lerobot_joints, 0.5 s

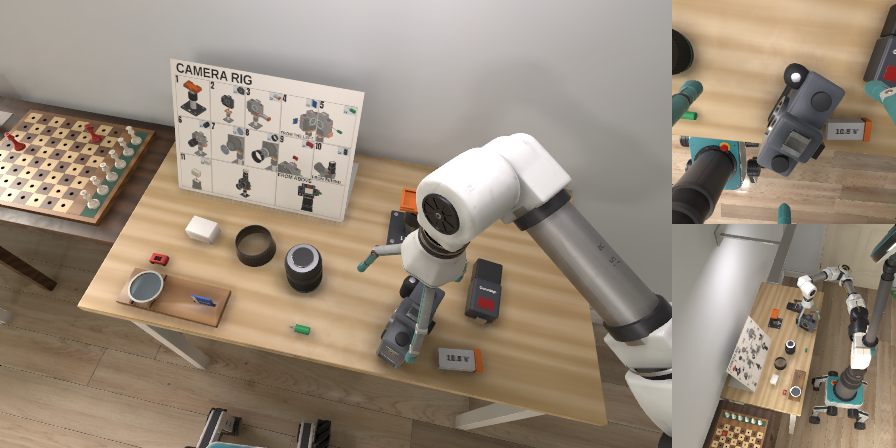R joints 87 79 -65 123 -83 104 -17, 387 -316 164, 0 0 -100, -49 -87 0, 175, tips 0 -97 199, 83 48 200, -83 48 200. Torso joints 247. Base. Camera 146 -202 767, 53 4 -85, 11 -99 2
{"j1.pos": 87.2, "j2.pos": 79.1, "j3.pos": -64.5, "j4.pos": 122.8, "j5.pos": -83.5, "j6.pos": 103.9, "j7.pos": -16.5, "grip.pos": 100, "thumb_x.pos": 0.0, "thumb_y.pos": -96.6, "thumb_z.pos": 199.5, "index_x.pos": 83.1, "index_y.pos": 48.1, "index_z.pos": 199.7, "middle_x.pos": -83.0, "middle_y.pos": 48.4, "middle_z.pos": 199.6, "t1.pos": 246.7, "forward.pos": 0.0, "left.pos": 0.0, "turn_left.pos": 0.0}

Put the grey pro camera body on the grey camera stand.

{"j1.pos": 82.8, "j2.pos": 80.5, "j3.pos": -66.6, "j4.pos": 124.4, "j5.pos": -87.6, "j6.pos": 98.4, "j7.pos": -16.9, "grip.pos": 100, "thumb_x.pos": 0.0, "thumb_y.pos": -96.3, "thumb_z.pos": 199.5, "index_x.pos": 83.3, "index_y.pos": 48.5, "index_z.pos": 199.6, "middle_x.pos": -82.5, "middle_y.pos": 48.3, "middle_z.pos": 199.5, "t1.pos": 246.8, "forward.pos": 0.0, "left.pos": -0.1, "turn_left.pos": 0.0}
